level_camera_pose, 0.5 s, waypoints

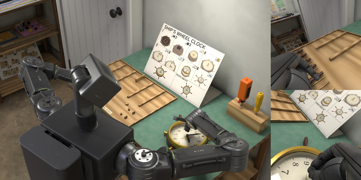R 225 1191 1191, -19 98 7, 34 0 94, 0, tips 14 41 103, 20 46 105, 5 37 102, -9 37 47, -18 35 43. L -160 1193 1483, 41 89 22, 47 1 -88, 13, tips 13 -22 104, 13 -57 106, 5 -36 63, -8 -34 56, -18 -33 50. Base. Camera 2054, 0 63 78, 100 1 0
R556798548481598507534500594000t500500500i500500500m500500500r500500500l500500500 L460798621541589522547501412013t500500500i500500500m500500500r500500500l500500500 B500500500

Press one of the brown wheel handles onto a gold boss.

R556799548481598507534500594000t500512495i499493497m499498499 L449802625536588530565500424013t500501501
